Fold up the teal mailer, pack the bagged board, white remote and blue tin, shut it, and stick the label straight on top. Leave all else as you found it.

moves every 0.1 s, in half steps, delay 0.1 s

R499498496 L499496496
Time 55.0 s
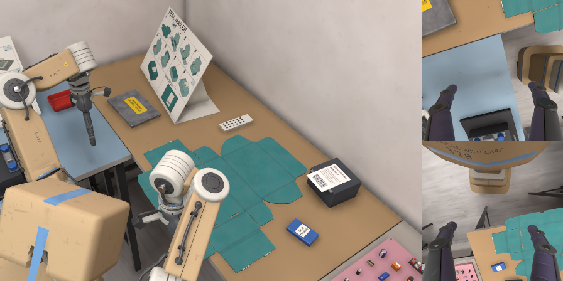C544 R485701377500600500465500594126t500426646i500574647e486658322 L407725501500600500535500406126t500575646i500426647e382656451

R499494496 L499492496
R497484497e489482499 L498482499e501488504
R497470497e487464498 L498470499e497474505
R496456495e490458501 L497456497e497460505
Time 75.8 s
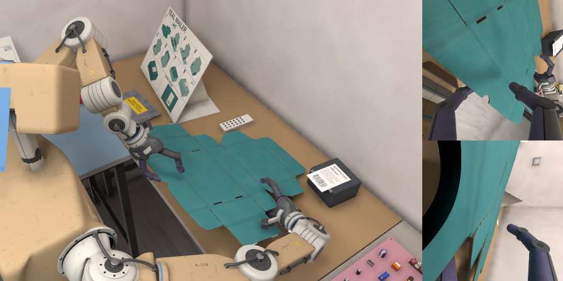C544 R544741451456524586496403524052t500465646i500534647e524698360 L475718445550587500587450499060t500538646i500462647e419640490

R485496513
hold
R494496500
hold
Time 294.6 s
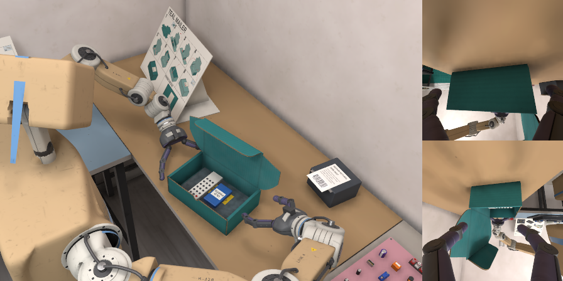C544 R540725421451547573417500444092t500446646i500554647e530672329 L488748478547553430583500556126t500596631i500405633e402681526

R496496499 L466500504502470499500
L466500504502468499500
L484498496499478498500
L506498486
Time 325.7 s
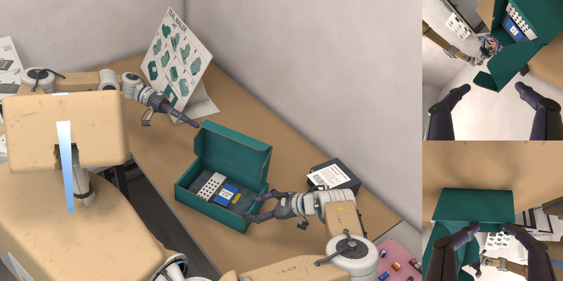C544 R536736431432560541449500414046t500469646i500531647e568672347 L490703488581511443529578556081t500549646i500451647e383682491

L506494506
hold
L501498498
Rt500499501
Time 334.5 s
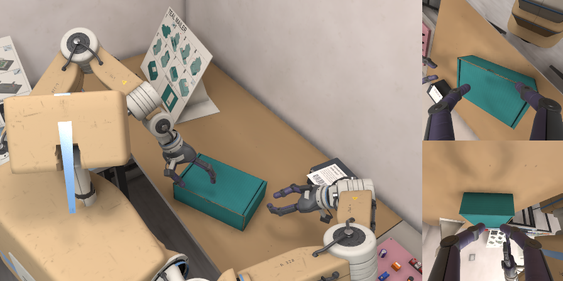C544 R550729431432561540449500414026t500479646i500521647e566667350 L495722443542591496412542520081t500549646i500451647e423638473

L501480502
hold
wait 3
L496498501
hold
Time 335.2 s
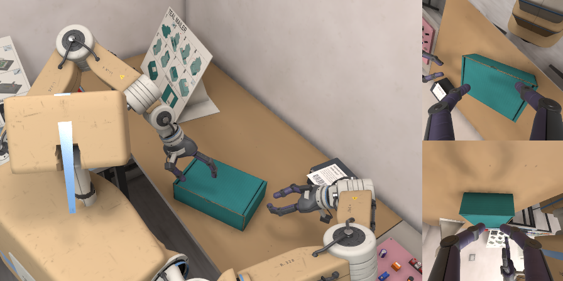C544 R550729431432561540449500414026t500479646i500521647e566667351 L496719444542591495411542520081t500549646i500451647e421636472

L496498501
hold
hold
R510490499491526517500
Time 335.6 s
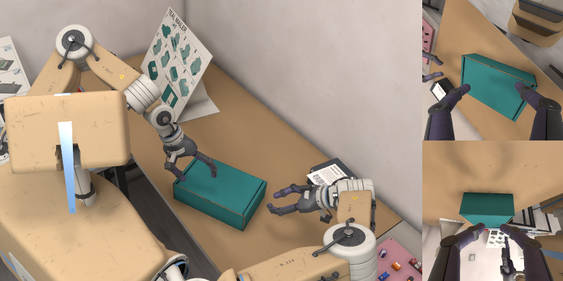C544 R550729431432561540449500414026t500479646i500521647e566667350 L496719444542591495411542520081t500549646i500451647e421636473

R523484499484552536500
R535484498479564546500
R537486499477566549500
R536490502477566549500
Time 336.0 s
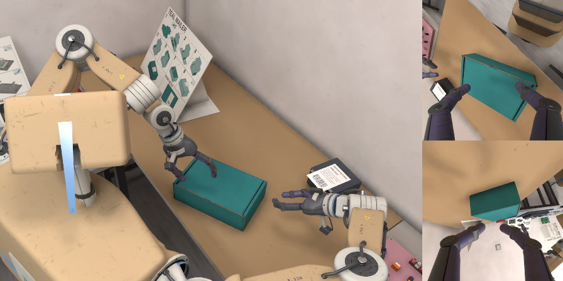C544 R556726431435550557426475438026t500479646i500521647e569673342 L496719444542591495411542520081t500549646i500451647e421636473

R535492504477566549500
R525494513478562551500
R515494523479560555500
R509492531484562557500
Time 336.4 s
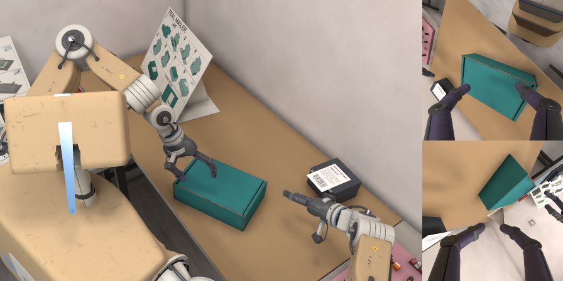C544 R563725434450541576423439482026t500479646i500521647e570684329 L496719444542591495411542520081t500549646i500451647e421636473

R511488534490562557500e492540473
R522486531497564557500
R536484522500566556500
R549484508506568555500
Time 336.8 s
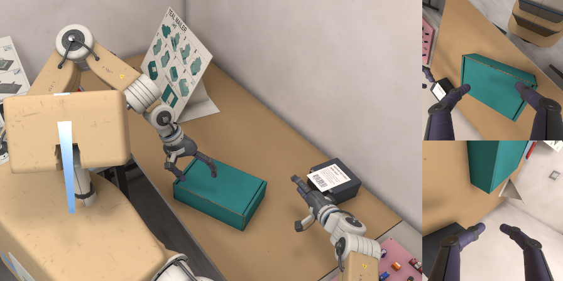C544 R568723441474530592454413516026t500479646i500521647e569692323 L496719444542591495411542520081t500549646i500451647e421636473

R558484497510568553500
R554490486510558545500
R539494484508542533500
R522496489505524517500
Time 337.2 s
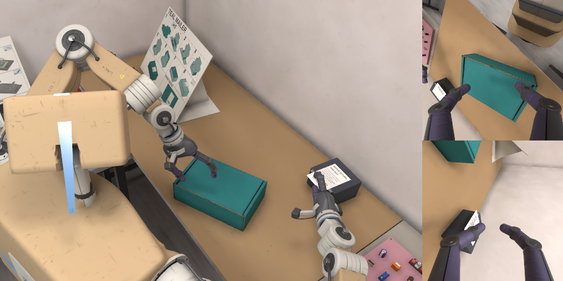C544 R581720440506522597496403522026t500479646i500521647e566699316 L496719444542591495411542520081t500549646i500451647e421636473

R505496496502510506500
hold
hold
hold
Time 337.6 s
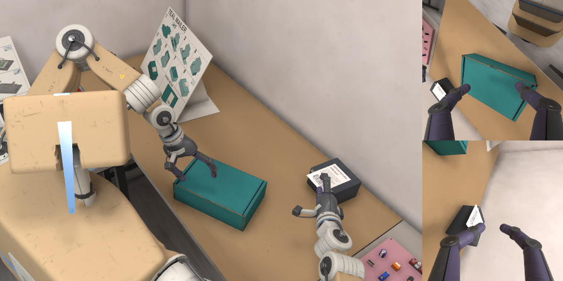C544 R583720439512521597503402521026t500479646i500521647e565700315 L496719444542591495411542520081t500549646i500451647e421636473

hold
R496496501
hold
R496496501
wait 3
R495520510
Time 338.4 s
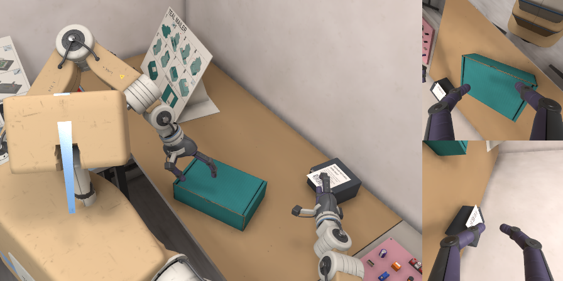C544 R582720439512521597503402521026t500479646i500521647e565700315 L496719444542591495411542520081t500549646i500451647e421636473

R490544522
R485566534502502499500
R487574540t500501500i500499500e485544548
R491560538t500505498i500494498
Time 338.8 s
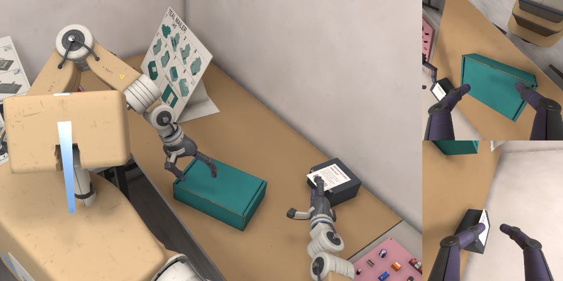C544 R581731445512521597503402520026t500479646i500521647e564706320 L496719444542591495411542520081t500549646i500451647e421636473

R500532534500502500500t500501500i500499500
R509514531t500505499i500493498
R518506532t500502501i500498501
R520502525t500506498i500491497
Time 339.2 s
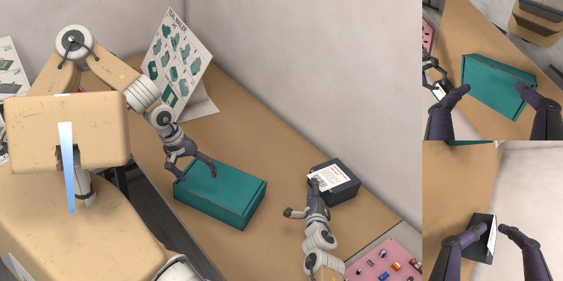C544 R583739453513520597503402520015t500483645i500515645e562711331 L496719444542591496411542520081t500549646i500451647e421636473

R518498518t500503501i500498501
R512496511t500503501i500498501
R506496506t500502501i500499502
Rt500505500i500497501
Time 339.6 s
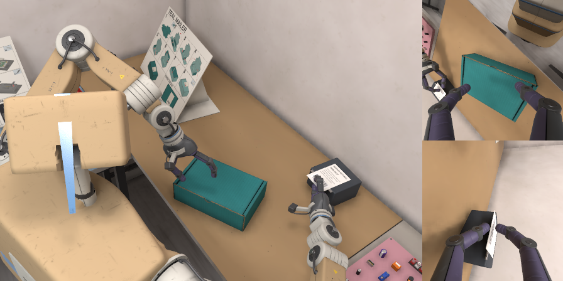C544 R586739456513520597503402520009t500487646i500513646e561711334 L496719444542591495411542520081t500549646i500451647e421636473

Rt500505500i500496500
Rt500505500i500495500
Rt500505500i500495500
Rt500502500i500497500
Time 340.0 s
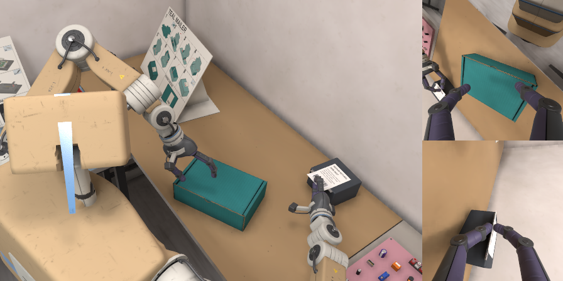C544 R586739456513521597503402520000t500493646i500508647e561711335 L496719444542591495411542520081t500549646i500451647e421636473

Rt500510495i500484492
Rt500520488i500470481
Rt500527482i500462472
R498494499t500526483i500463473
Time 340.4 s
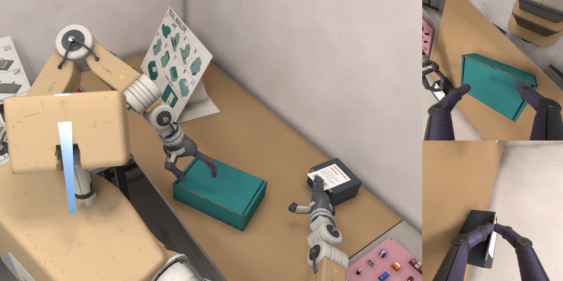C544 R586739456513520597503402520000t500495645i500507646e561711335 L496719444542591495411542520081t500549646i500451647e421636473

Ri500463473
R497486497i500463474
R497478497
R494470495
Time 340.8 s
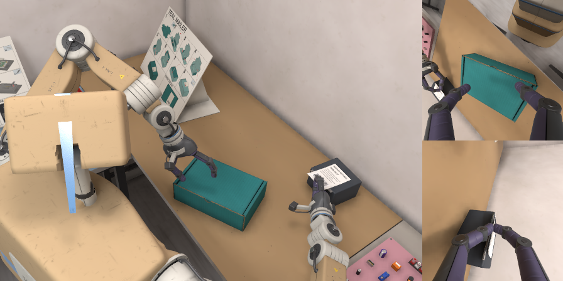C544 R586737456514520597503402520000t500495645i500506646e561711335 L496719444542591495411542520081t500549646i500451647e421636473

R493466496
R493462496
R490456495
R481448491
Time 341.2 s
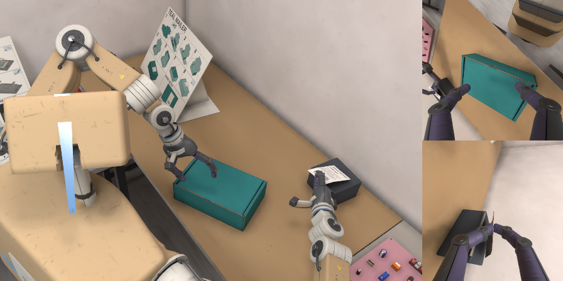C544 R585731455514521597503402520000t500496645i500506646e563708333 L496719444542591495411542520081t500549646i500451647e421636473

R473444487
R466444485
R466452483e509478483
R476466489
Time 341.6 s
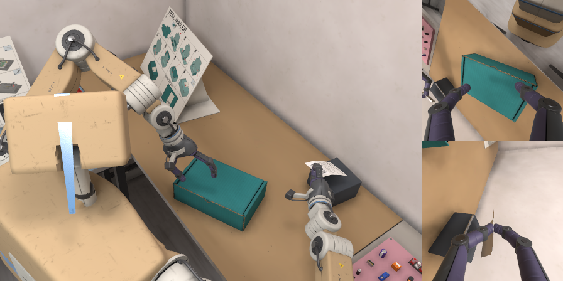C544 R580720453514521597503402520000t500496645i500506646e565704329 L496719444542591495411542520081t500549646i500451647e421636473

R488486495
hold
hold
hold
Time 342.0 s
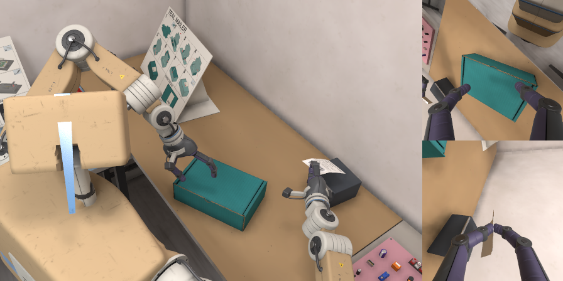C544 R578718452514521597503402520000t500496645i500506646e566702327 L496719444542591495411542520081t500549646i500451647e421636473

R467500502502492506500 L518498524490508495500t500495500i500506500
R432502504502484514500 L539498553482516489500t500489500i500512500
R399502506503478522500 L547504592482522481500t500490500i500512500
R379498501502474529500 L544506616484524474500t500493500i500512500e464564547
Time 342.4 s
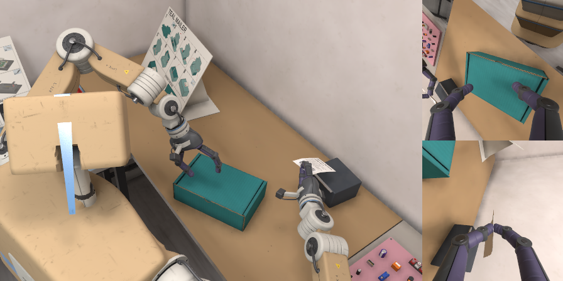C544 R569718452505520598508402520000t500496645i500506646e565703327 L502719451545588485415548523066t500542646i500459647e419641477

R365494497501470531500 L529510621491522471500t500489500i500512500e466556538
R360494493499468530500 L511510603498516473500t500489500i500512500e471546528
R359496489496468528500 L501506565501508483500t500488500i500512500
R364504485493470525500 L499502523501502491500t500497499i500506499
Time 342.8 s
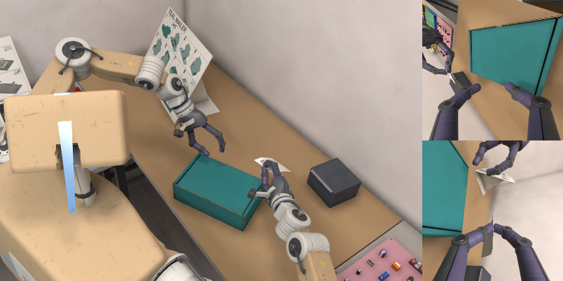C544 R537718451478519596526407525000t500496645i500506646e564707329 L507721475558577473429564531036t500527646i500474647e411653485

R371506481491470519500e493510525 Lt500487496i500519494
R383508479490472516500e495506525 Lt500496499i500506498
R411506481493478511500e496504522 Lt500489497i500515495
R439504485494484508500 Lt500502501i500498502
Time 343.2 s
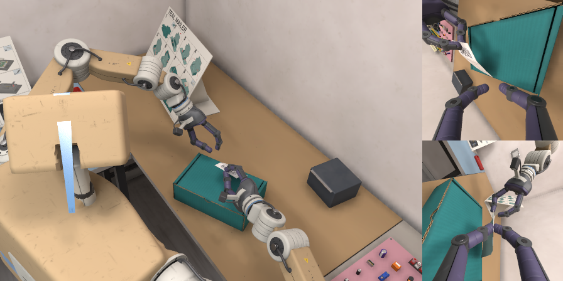C544 R514720448460521589532412535000t500496645i500506646e562709332 L507721476559576473430565531017t500520644i500486644e411654486

R466500492 Lt500503502i500492503
R488498495 L498496499
hold
R499498498
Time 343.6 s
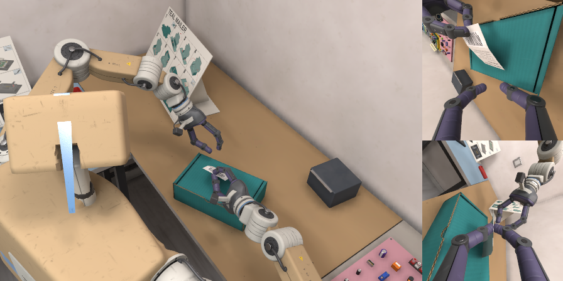C544 R509720446455521587532413538000t500496645i500506646e562710334 L507721476559576473430565531024t500521646i500481646e410654486

hold
hold
R499498498
R501498498
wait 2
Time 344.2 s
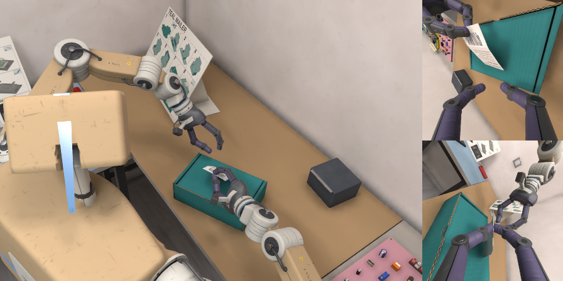C544 R509721446454521587532413538000t500496645i500506646e562710334 L507721476559576473430565531026t500522646i500479646e410654486

hold
R498510499t500521488i500468480
R498524499t500518490i500472483
R496534499t500516491i500475485
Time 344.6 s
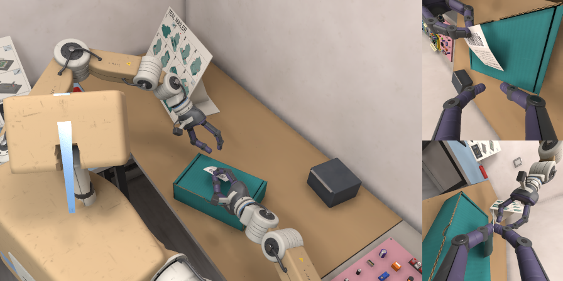C544 R509722446454521586532413538000t500496645i500506646e562710333 L507721476559576473430565531026t500522646i500479646e410654486

R496534499501502502500t500515492i500477487
R498522499t500514493i500478488
R498508499t500513494i500479489
Ri500480490
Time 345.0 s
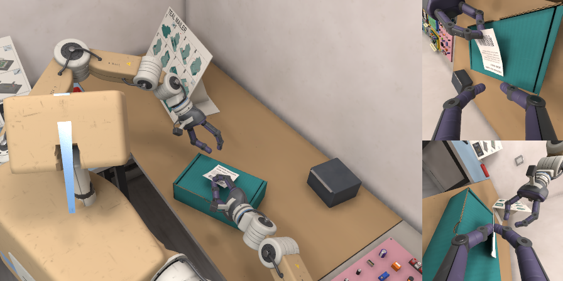C544 R509728446455521587533414538000t500495645i500506646e560714332 L507721476559576473430565531026t500522646i500479646e410654486

Rt500512494i500481490
hold
hold
R501496502i500481490 L518506484
R503496503 L539516469
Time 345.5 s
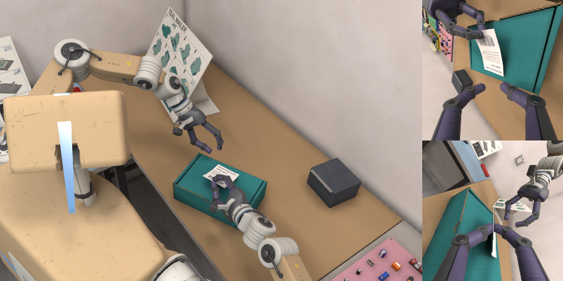C544 R508729446455521587533414538000t500495645i500506646e560714332 L507721476559576473430565531026t500522646i500479646e410654486

R506498505t500511494 L556526458
R504498507 L561534452
R501496504500498500500 L545536461
R500496500 L526532475
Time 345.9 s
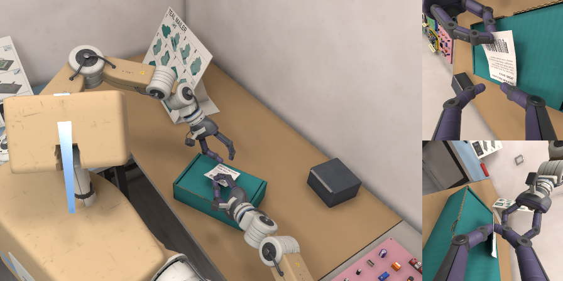C544 R509729448455521587533414538000t500495645i500506646e560714334 L518727468558577473430564531026t500522646i500479646e421658483

R500498500 L509524489
L501518498
R499498502 L496512501
Rt500509496i500486493 L494510502
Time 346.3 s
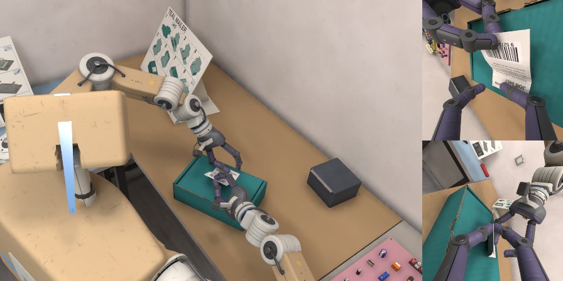C544 R510729448454521586533414538000t500495645i500506646e560714334 L522733465559576473430565531024t500520645i500479646e426662482

R498496501t500503499i500495498 Lt500504501
Rt500499500i500501500 L496504499t500506502
Rt500497500i500503500 Lt500507503
Rt500495500i500505500 Lt500508503
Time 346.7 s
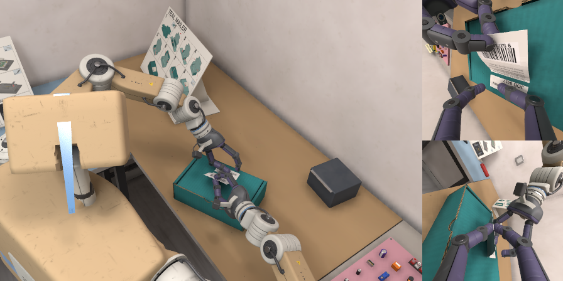C544 R510729448454521586533414538000t500494645i500507647e560714334 L521734465559576473431565531021t500517644i500479646e426662482

Rt500482500i500515500 Lt500509503
Rt500480500i500513500 Lt500510503
Rt500482500 Lt500511504
Rt500488500 Lt500512504
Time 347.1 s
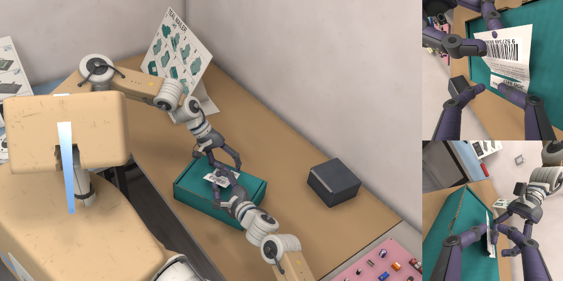C544 R510729448454521587533414538022t500480645i500519647e560714334 L521734465559576473431565532021t500517644i500479646e425662482

Lt500513504
Rt500498501 Lt500513503
Rt500501501 Lt500514503
Rt500503501 Lt500514503
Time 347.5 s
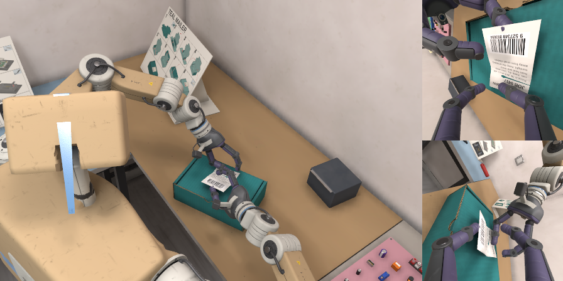C544 R510729448454521586533414538037t500469645i500522646e560714334 L522733465559576473431565532022t500518645i500479646e425662482

Rt500504501 Lt500515503
Rt500504501
Rt500504500 Lt500516504
Rt500503500
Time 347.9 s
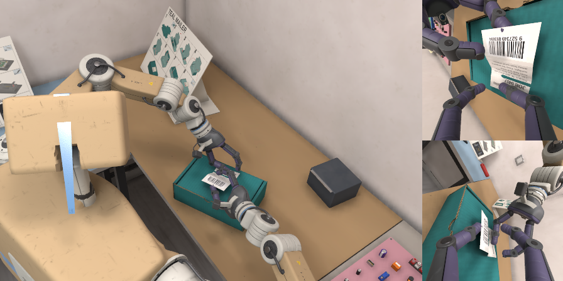C544 R510729448454521586533414538032t500474646i500522646e560714334 L522733465559576473431565532023t500519645i500479646e426662482

R498496501t500503500 Lt500516504
R498494501 Lt500517504
R500492500
R500492500t500501500
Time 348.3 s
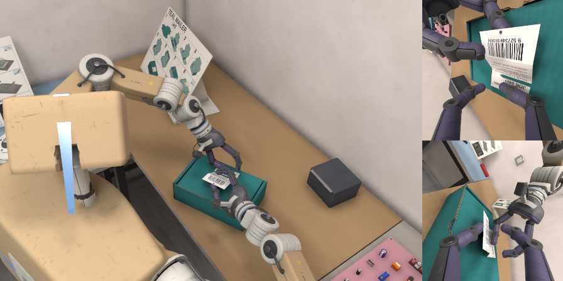C544 R510728448454521586533414538029t500477646i500522646e560713335 L522733465559576473431565532024t500520645i500479646e426662482

Lt500517503
R498496501
R498496501
hold
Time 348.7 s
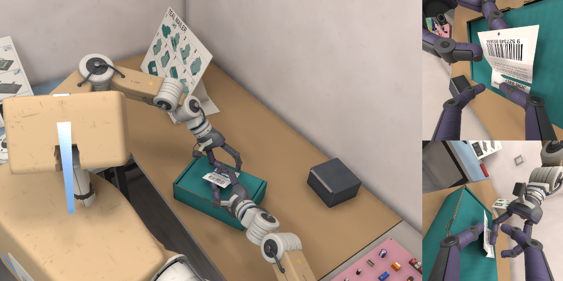C544 R510728449454521587533414538028t500478646i500522646e560713335 L522733465559576473431565532024t500520645i500479646e426662482

Rt500500499
Rt500499499
hold
hold
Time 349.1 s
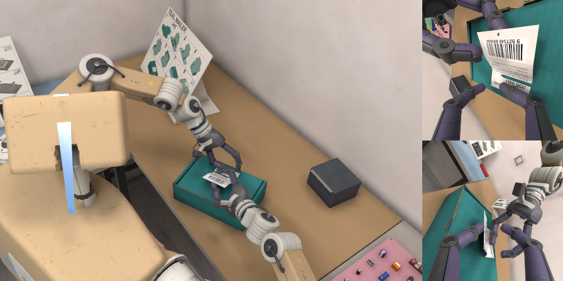C544 R510727449454521586533414538029t500477646i500522646e560713335 L522733465559576473431565532024t500520645i500479646e426662482

hold
R495496489
R490496476
R484492461t500501500
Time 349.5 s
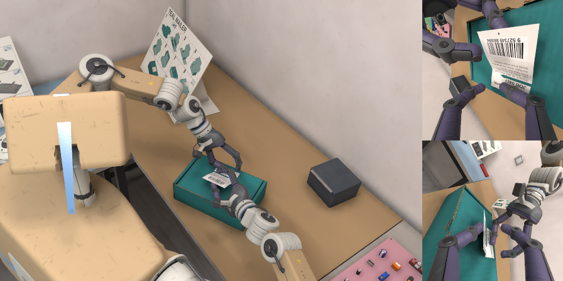C544 R510727448454521587533414538030t500476646i500522646e560713333 L522733465559576473431565532024t500520645i500479646e426662482

R485492457t500494500i500507500
R497488457t500482500i500519500 L492508494
R511484459 L489508485e505496496
R531476457t500489500 L484508476e498498501
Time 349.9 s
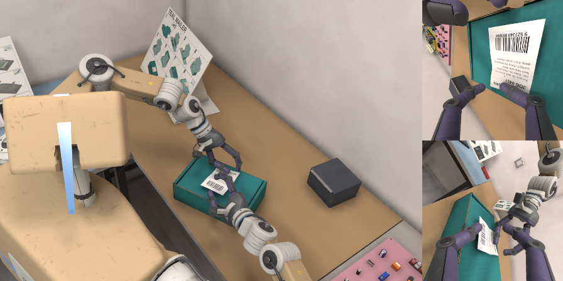C544 R508726440455521587533414538043t500469646i500529647e561712327 L522733465559576474431565532025t500521645i500479646e425662482

R546470452 L480508468e498500501
R557464453 L475510466
R560458457500500500500 L474510462t500515503
R565452459 L473508460t500514503
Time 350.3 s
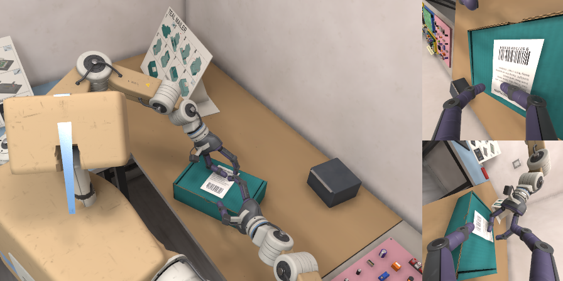C544 R519719429455521587533414538066t500459646i500541646e564702312 L519733459560576474431565532026t500522645i500479646e423660482

R565448459 L471510459
R557452466 L471510459
R539464476e501464477 L473508460t500513503
R521480487 L474508464t500512503
